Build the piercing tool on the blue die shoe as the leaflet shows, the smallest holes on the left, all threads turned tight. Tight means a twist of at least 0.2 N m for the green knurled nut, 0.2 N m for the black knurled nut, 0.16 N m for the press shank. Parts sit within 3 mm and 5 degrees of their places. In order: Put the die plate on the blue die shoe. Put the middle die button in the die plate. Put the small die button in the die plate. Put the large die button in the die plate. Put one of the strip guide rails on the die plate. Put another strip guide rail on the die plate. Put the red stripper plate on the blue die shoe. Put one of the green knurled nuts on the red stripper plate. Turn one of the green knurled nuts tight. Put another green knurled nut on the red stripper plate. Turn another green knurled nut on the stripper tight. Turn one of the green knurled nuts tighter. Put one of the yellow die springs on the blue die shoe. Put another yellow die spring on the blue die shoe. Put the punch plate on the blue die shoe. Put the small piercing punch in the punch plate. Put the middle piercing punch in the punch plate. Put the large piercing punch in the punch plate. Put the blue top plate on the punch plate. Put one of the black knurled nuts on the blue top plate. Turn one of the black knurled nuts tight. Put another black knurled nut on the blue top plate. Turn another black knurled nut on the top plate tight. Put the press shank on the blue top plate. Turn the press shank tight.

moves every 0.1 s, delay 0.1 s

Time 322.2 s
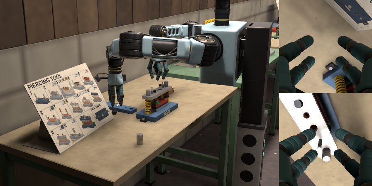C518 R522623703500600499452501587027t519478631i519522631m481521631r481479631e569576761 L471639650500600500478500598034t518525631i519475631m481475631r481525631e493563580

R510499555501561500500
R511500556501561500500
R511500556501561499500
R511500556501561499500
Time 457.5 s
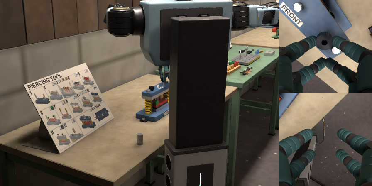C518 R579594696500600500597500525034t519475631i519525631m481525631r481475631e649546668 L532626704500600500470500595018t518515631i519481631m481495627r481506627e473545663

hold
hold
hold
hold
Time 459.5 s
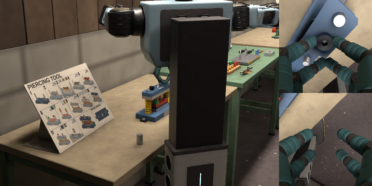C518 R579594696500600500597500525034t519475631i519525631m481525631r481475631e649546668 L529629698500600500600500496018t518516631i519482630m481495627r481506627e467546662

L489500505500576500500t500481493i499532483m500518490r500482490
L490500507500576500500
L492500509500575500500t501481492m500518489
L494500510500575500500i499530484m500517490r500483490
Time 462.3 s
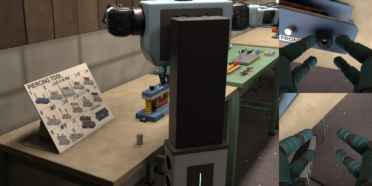C518 R579594696500600500597500525034t519475631i519525631m481525631r481475631e649546668 L532627701500600500535500594027t519522631i519479631m481479631r481522631e472545663

L500502506500449500500e507503501
L499501503500471500500t500498500i500499500m500502500r500498500
Lt500497498i500507497m500507497r500493497
Lt500491496i500517494m500515494r500485494
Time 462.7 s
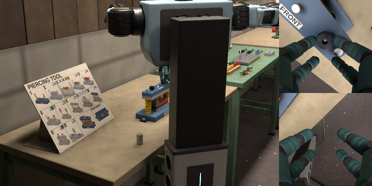C518 R579594696500600500597500525034t519475631i519525631m481525631r481475631e649546668 L533628704500600499471501596023t519518631i519479631m481482631r481518631e474545663

Lt500487495i500521492m500519492r500481492
Lt500487495i500522491m500516493r500484493
Lt500488495i500520492m500508496r500492496
Lt500489496i500518493m500506497r500494497
L499499497500513500500t500491497i500516494m500504498r500496498
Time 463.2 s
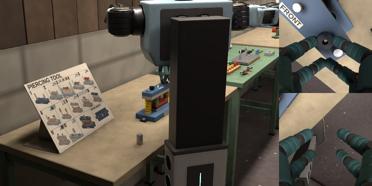C518 R579594696500600500597500525034t519475631i519525631m481525631r481475631e649546668 L533628704500600499470500595018t519517630i519482630m481494626r481506626e474546663

L500499494500534500500m500503498r500497498
L499500491500555499500t500492497i500515494
L498500489500567499500m500503499r500497499
L495500489500572499500
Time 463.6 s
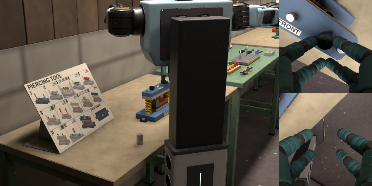C518 R579594696500600500597500525034t519475631i519525631m481525631r481475631e649546668 L533628702500600499498501600019t519517630i519482630m481494626r481506626e473546663

L493500489500574500500t500491497i500516494m500504498r500496498
L491500491500575500500
L490500492500575500500
L488499495500575499500
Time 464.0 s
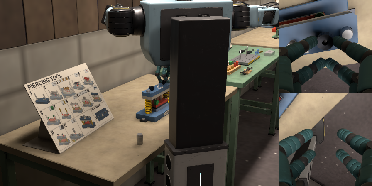C518 R579594696500600500597500525034t519475631i519525631m481525631r481475631e649546668 L532629699500600500571500570019t519517630i519482630m481494627r481506626e470546662

L487500497500575499500
L487500500500575499500e491498498
L488500502500575500500
L489500504500575500500
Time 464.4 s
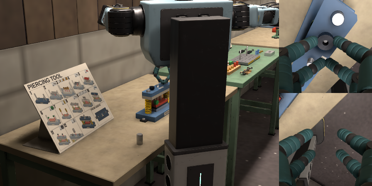C518 R579594696500600500597500525034t519475631i519525631m481525631r481475631e649546668 L528629698500600500599500485019t519517630i519482630m481494626r481506626e467546662

L490500506500574500500
L491500508500574500500
L493500510500574499500
L495500511500575499500
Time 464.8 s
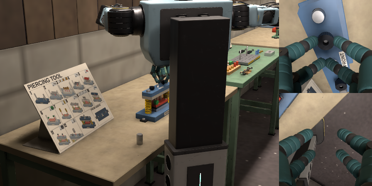C518 R579594696500600500597500525034t519475631i519525631m481525631r481475631e649546668 L525629700500600500556500417019t519518630i519483630m481494626r481506626e465546661

L498499511500575499500
L499499509500562500500t500495498i500507497m500502499r500498499
L500498506500540500500t500499500i500499500m500501500r500500501
L500497501500507500500t500502500i500497500m500498500r500502500
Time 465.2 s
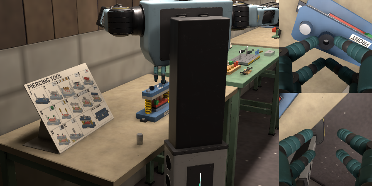C518 R579594696500600500597500525034t519475631i519525631m481525631r481475631e649546668 L524629703500600500482500402020t519519630i519483630m481493627r481507626e465547661

L499496495500473500500m500498500r500502500
L499497491501447500500m500498500
L500498489501433500500i500501500r500501500e498493500
L503499488500427501500i500501500
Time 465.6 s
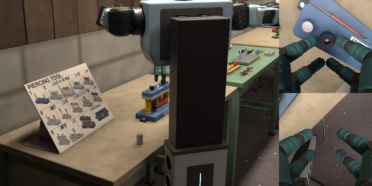C518 R579594696500600500597500525034t519475631i519525631m481525631r481475631e649546668 L524628702500600500510500400025t519522631i519480630m481491627r481509627e465547661

L505499489500426500500
L507499490500425500500
L508499492500425500500
L509500494500425500500t500498500
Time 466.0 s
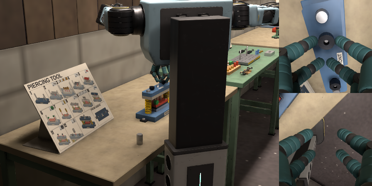C518 R579594696500600500597500525034t519475631i519525631m481525631r481475631e649546668 L526628699500600500579500439023t519521630i519481630m481491627r481509627e465545661

L509500496500425501500t500499500
L510500498500425501500t500499500
L510499500500425501500
L510499502501426500500
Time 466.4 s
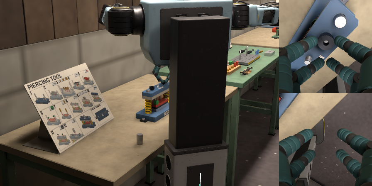C518 R579594696500600500597500525034t519475631i519525631m481525631r481475631e649546668 L529628698500600499598500518023t519520630i519481630m481491627r481509627e467545662

L509499504501426500500e511497502
L507499506501425500500
L505499508500425500500
L503500509500425501500
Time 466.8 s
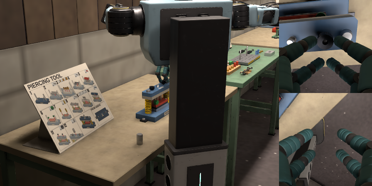C518 R579594696500600500597500525034t519475631i519525631m481525631r481475631e649546668 L532628700500600500554500584023t519520630i519480630m481491627r481509627e471545662

L501502509500425501500i500502500
L500503508501438500500t500499500i500502500m500495503r500505503
L500503505501460500500t500492498i500512497m500505500r500495500
L500501500500493500500t500484494i500524490m500517493r500483493
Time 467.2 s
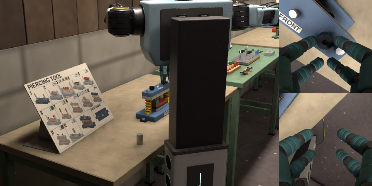C518 R579594696500600500597500525034t519475631i519525631m481525631r481475631e649546668 L533628703500600500480500598022t519519630i519480630m481489628r481511628e474545663

L499500495500527500500t500482492i500529486m500523488r500477488
L499500491500553500500t500486494i500524489m500514492r500486492
L498500489500567499500t500487495i500522491m500512494r500488494
L496500488500573499500t500489497i500519493m500509496r500491496
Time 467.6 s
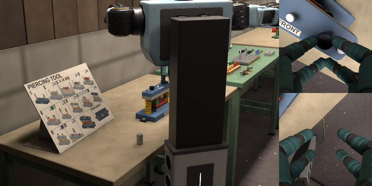C518 R579594696500600500597500525034t519475631i519525631m481525631r481475631e649546668 L533629702500600500507500600018t519516629i519482630m481495627r481505627e473546663

L493500489500574499500t500491498i500517494m500507497r500493497
L491500491500575500500t500492498i500516495m500506498r500494498
L490500493500575500500t500493498i500513496m500504499r500496499
L489500495500575500500t500494498i500511496m500502499r500498499
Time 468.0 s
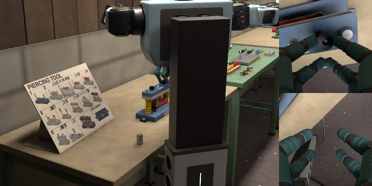C518 R579594696500600500597500525034t519475631i519525631m481525631r481475631e649546668 L531628699500600500578500563019t519517630i519482631m481494628r481506628e470546662

L488500497500575499500t500496499i500508498m500499500r500501500
L487501499500575499500t500497500i500506499m500497501r500503501
L487501502499575500500t500498500i500505499m500497501r500503501e493498498
L489501504499574500500i500504499m500497501r500503501
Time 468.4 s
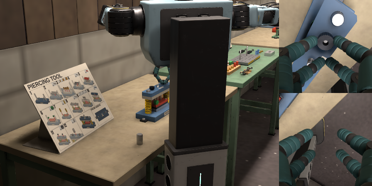C518 R579594696500600500597500525034t519475631i519525631m481525631r481475631e649546668 L528628698500600500600500495020t519518631i519481631m481492628r481508628e466546662

L490500505500574500500t500498499i500502499m500497501r500503501
L491500506500574500500i500501499m500497501r500503501
L492500507500575500500
L494500509500575500500t499496499i500504499m500501500r500499500
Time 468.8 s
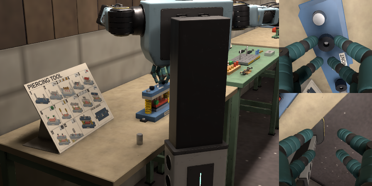C518 R579594696500600500597500525034t519475631i519525631m481525631r481475631e649546668 L525629700500600500564500423020t519519631i519482631m481489630r481511630e465546661

L496500510500575500500t499493498i500507498m500505498r500495498
L498500509500562499500t499492497i500509497m500507497r500493497
L498500505500540500500t500492498
L498500503500520500500t500493498i500507498m500502499r500498499
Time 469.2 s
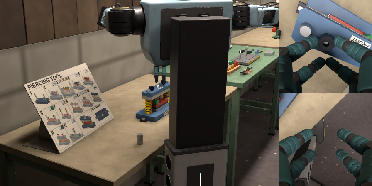C518 R579594696500600500597500525034t519475631i519525631m481525631r481475631e649546668 L525629703500600500482500402019t519519631i519483630m481493628r481507628e466547661

Li500506498m500501500r500499500
Lt499494498
Lm500500501r500500501
Li500505498
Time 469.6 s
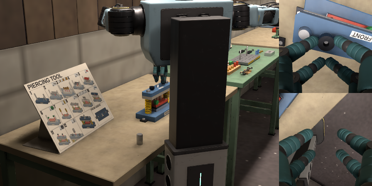C518 R579594696500600500597500525034t519475631i519525631m481525631r481475631e649546668 L525629703500600500471500404019t519519631i519483630m481493628r481507628e466548661

L497499500t500496499i500504499
L497498500t500499500i500501500
L497497500501495500500t500501500i500499500m500499499r500501499
L498497496501476500500t500503500i500497500m500497500r500503500
L499497492500454500500t500503500i500497500m500496500r500504500
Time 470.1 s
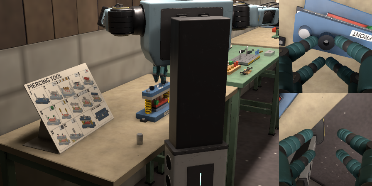C518 R579594696500600500597500525034t519475631i519525631m481525631r481475631e649546668 L524629704500600500472500404022t519520631i519482631m481492629r481508629e466547661

L500497489500437500500i500498500m500497500r500503500
L502498488500429500500m500497500r500503500e499493500
L504499488500426500500t500498500m500492501r500508501e500494500
L506499490500425500500t500498500m500492502r500509502
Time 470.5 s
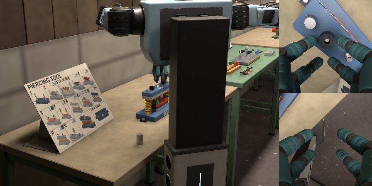C518 R579594696500600500597500525034t519475631i519525631m481525631r481475631e649546668 L524628702500600500519500402027t519523631i519480631m481489629r481511629e465546661

L507499491500425500500t500499500m500493502
L508499493500426501500i500499500m500495501r500504501
L509499495500426501500r500503501
L510500497500425501500
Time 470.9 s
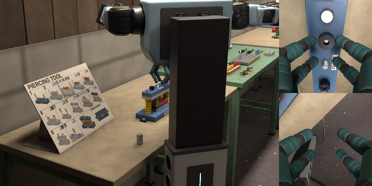C518 R579594696500600500597500525034t519475631i519525631m481525631r481475631e649545668 L526628699500600500590500457026t519521631i519479631m481480631r481520631e465545661

L511500499501425500500
L510500501501425500500
L509499503501425500500e512500503
L508499505500425500500e514497503
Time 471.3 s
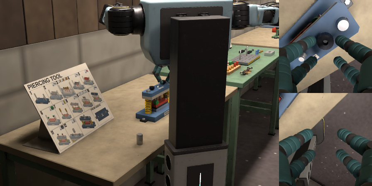C518 R579594696500600500597500525034t519475631i519525631m481525631r481475631e649545668 L530628699500600500593500537027t519521631i519479631m481479631r481521631e468545662

L506499507500425501500e513498502
L504499508500426500500
L502501509500426500500
L500503509501429500500t500495500i500504500m500504500r500495500
